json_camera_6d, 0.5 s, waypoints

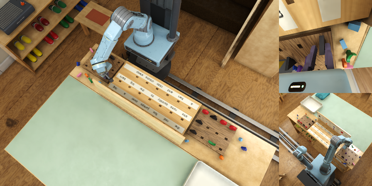R -240 -112 1481, 7 37 93, -56 78 -27, 23. Base. Camera 1342, -6 -37 -93
{"arm": {"position": [-0.240, -0.112, 1.481], "rotation": [0.827, 0.501, -0.256, -0.559, 0.784, -0.269], "gripper": 0.023}, "base": [0.000, 0.000, 0.000]}

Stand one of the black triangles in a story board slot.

{"arm": {"position": [-0.240, -0.112, 1.481], "rotation": [0.827, 0.501, -0.256, -0.559, 0.785, -0.269], "gripper": 0.000}, "base": [0.000, 0.000, 0.000]}
